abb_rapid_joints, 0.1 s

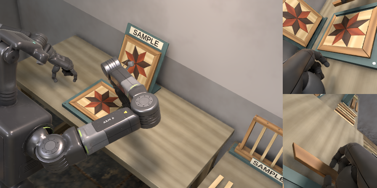R joints 115 26 -103 97 -93 116 -22, 506 -179 55, 4 0 -100, -1 -100 0, 10, tips 18 29 107, 18 63 108, 6 45 63, -10 42 56, -22 42 51. L joints 126 63 -108 129 87 -52 27, 432 159 71, -1 -2 -100, -74 68 0, 46, tips 14 -5 123, 15 -89 123, 7 -43 74, -10 -40 66, -22 -39 60. Torso joints 167. Base. Camera -311 -770 1074, 62 41 -67, 63 -77 10
T_ROB_R: MoveAbsJ [115.1,25.9,-102.6,97.3,-93.1,116.4,-21.9], vmax, fine, tool0;
T_ROB_R: g_MoveTo 10.0;
T_ROB_R: Set_thumb [18.2,28.9,107.0];
T_ROB_R: Set_index [17.7,63.0,108.1];
T_ROB_R: Set_middle [6.5,44.9,62.6];
T_ROB_R: Set_ring [-10.4,42.1,56.2];
T_ROB_R: Set_little [-22.0,42.3,51.1];
T_ROB_L: MoveAbsJ [125.7,63.2,-107.6,129.2,86.6,-52.2,27.3], vmax, fine, tool0;
T_ROB_L: g_MoveTo 45.7;
T_ROB_L: Set_thumb [13.7,-5.3,122.5];
T_ROB_L: Set_index [15.0,-88.9,123.3];
T_ROB_L: Set_middle [6.6,-43.1,74.3];
T_ROB_L: Set_ring [-9.8,-40.0,65.7];
T_ROB_L: Set_little [-21.5,-38.7,59.6];
Set_torso [166.9];
Set_base [0.0,0.0,0.0];

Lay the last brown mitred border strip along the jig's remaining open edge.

T_ROB_R: MoveAbsJ [115.0,21.0,-102.6,98.5,-89.3,116.3,-15.6], vmax, fine, tool0;
T_ROB_R: g_MoveTo 0.0;
T_ROB_R: Set_thumb [18.3,35.4,103.4];
T_ROB_R: Set_index [18.9,54.7,104.4];
T_ROB_R: Set_middle [6.5,45.0,62.6];
T_ROB_R: Set_ring [-10.6,42.3,56.1];
T_ROB_R: Set_little [-21.3,41.5,51.5];
T_ROB_L: MoveAbsJ [125.1,65.9,-107.1,126.9,91.7,-52.5,16.8], vmax, fine, tool0;
T_ROB_L: g_MoveTo 45.5;
T_ROB_L: Set_thumb [13.6,-5.1,122.7];
T_ROB_L: Set_middle [6.6,-43.2,74.0];
T_ROB_L: Set_ring [-9.9,-39.9,65.7];
T_ROB_L: Set_little [-21.3,-38.6,59.6];
Set_base [-0.1,0.0,0.0];
